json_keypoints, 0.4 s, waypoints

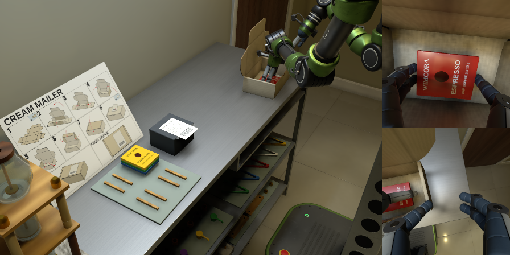R 424 -356 137, 42 -17 -89, -8 -99 15, 48, tips 0 -33 146, 12 32 146, -12 32 146. L 463 -209 21, 14 2 -99, 9 -100 -1, 99, tips 0 58 145, 12 -58 147, -12 -58 147. Base. Camera -119 1242 891, 46 -66 -59, -82 -57 0
{"right": {"points": [374.0, -336.2, 244.2, 426.7, -322.6, 132.0, 421.5, -390.1, 142.2], "thumb": [0.0, -33.4, 145.7], "index": [11.5, 32.1, 146.4], "middle": [-11.5, 32.1, 146.5]}, "left": {"points": [446.4, -211.0, 139.6, 468.4, -268.1, 20.4, 457.3, -149.5, 21.1], "thumb": [0.0, 58.3, 145.5], "index": [11.5, -57.8, 146.7], "middle": [-11.5, -57.9, 146.5]}, "base": [0.0, 0.0, 0.000]}

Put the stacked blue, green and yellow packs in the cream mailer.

{"right": {"points": [373.9, -336.2, 244.2, 426.7, -322.5, 131.9, 421.4, -390.2, 142.2], "thumb": [0.0, -33.7, 145.7], "index": [11.5, 32.3, 146.4], "middle": [-11.5, 32.3, 146.5]}, "left": {"points": [446.3, -210.9, 139.6, 469.2, -276.4, 20.4, 456.5, -141.2, 21.0], "thumb": [0.0, 66.8, 145.5], "index": [11.5, -65.7, 146.7], "middle": [-11.5, -66.3, 146.6]}, "base": [0.0, 0.2, 0.000]}
